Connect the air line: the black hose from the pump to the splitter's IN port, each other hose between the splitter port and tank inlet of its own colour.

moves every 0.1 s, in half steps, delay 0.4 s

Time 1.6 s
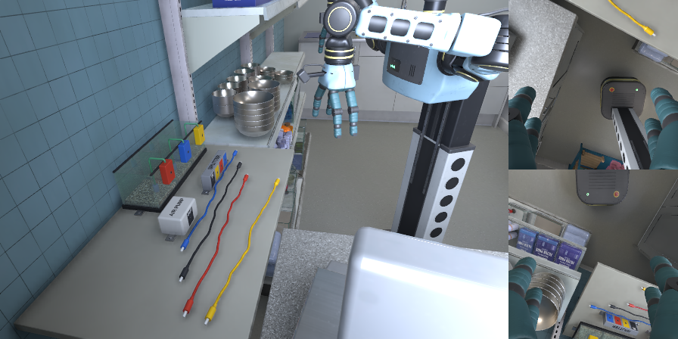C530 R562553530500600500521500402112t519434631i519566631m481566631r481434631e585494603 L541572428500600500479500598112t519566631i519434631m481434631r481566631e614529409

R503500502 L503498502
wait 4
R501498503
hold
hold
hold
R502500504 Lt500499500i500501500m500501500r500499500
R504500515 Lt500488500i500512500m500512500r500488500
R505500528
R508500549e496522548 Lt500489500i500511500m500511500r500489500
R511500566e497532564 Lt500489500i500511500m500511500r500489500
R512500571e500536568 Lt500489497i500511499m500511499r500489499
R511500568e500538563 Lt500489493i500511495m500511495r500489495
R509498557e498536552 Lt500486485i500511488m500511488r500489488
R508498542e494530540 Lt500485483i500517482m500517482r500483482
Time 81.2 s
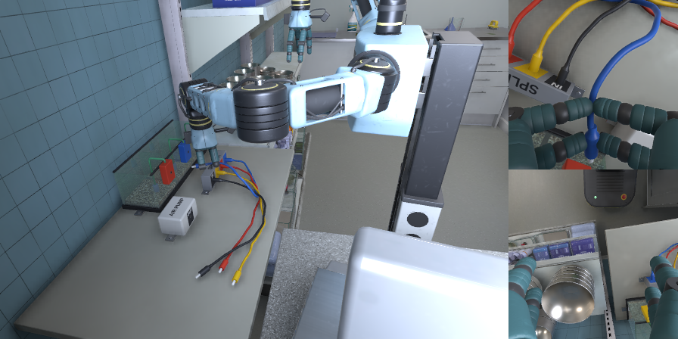C530 R534553529500600500464500407112t519434631i519566631m481566631r481434631e591504579 L460613450503600501518500402000t519507607i519492608m481488607r481510607e497547386

L479516566502534501500
L474522545
L474522528
L482518512502504501500
hold
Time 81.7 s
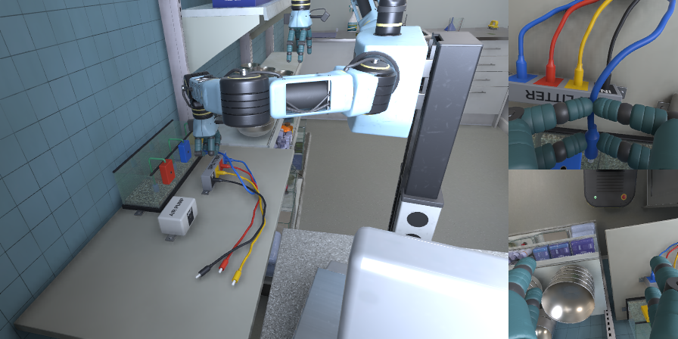C530 R534553529500600500464500407112t519434631i519566631m481566631r481434631e592504579 L459613467504600499485500401000t519507607i519492608m481488607r481510607e491547401

L497502501
hold
hold
hold
L500500500499498504500
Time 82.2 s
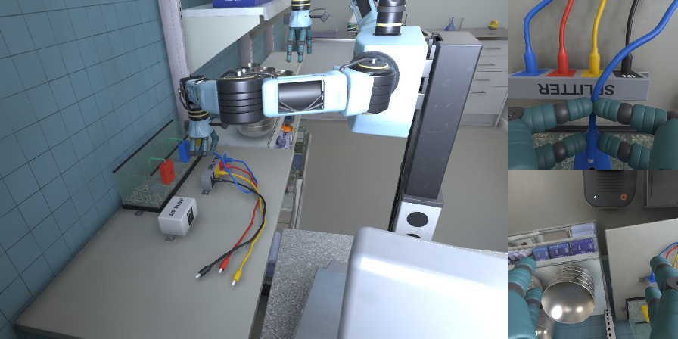C530 R534553529500600500464500407112t519434631i519566631m481566631r481434631e592504579 L455617472503600500478500402000t519507607i519492608m481488607r481510607e490549406

L500500500500496507500
L497500501502494508500
L497500501502494508500
L494498501500494507500
L492498502
L491498503
L489500502
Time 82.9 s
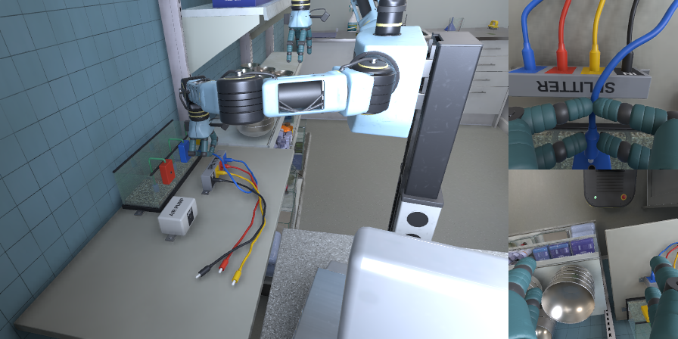C530 R534553529500600500464500407112t519434631i519566631m481566631r481434631e592504579 L454617472500600500480500402000t519507608i519492608m481488607r481510607e490549405

L486500503
L483498503
L483498503
L483498503
L481498504
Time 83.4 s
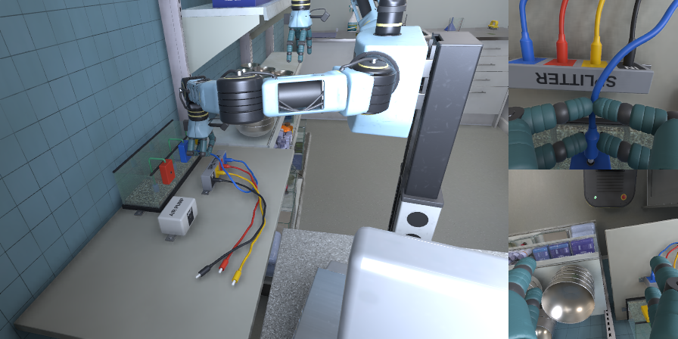C530 R534553529500600500464500407112t519434631i519566631m481566631r481434631e592504579 L452617473498600500482499402000t519507608i519492608m481488607r481510607e490549407

L479500505
L478500504
L475500505
L475500505
hold
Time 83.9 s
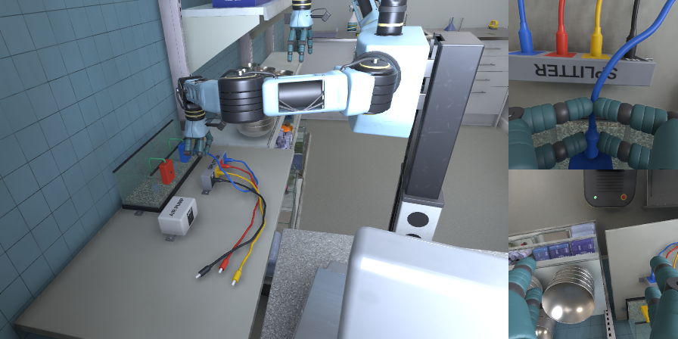C530 R534553529500600500464500407112t519434631i519566631m481566631r481434631e591504579 L450617473498600500482499402000t519507608i519492608m481488607r481510607e489550409

hold
hold
hold
L490498500
L496498499e500490500
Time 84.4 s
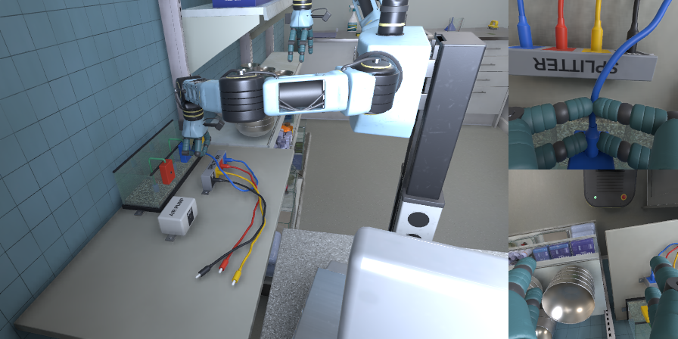C530 R535553529500600500464500407112t519434631i519566631m481566631r481434631e591504579 L448617473497600500482499402000t519507608i519492608m481488607r481510607e489550410

L503500499
L508500498
L508498498
hold
hold
hold
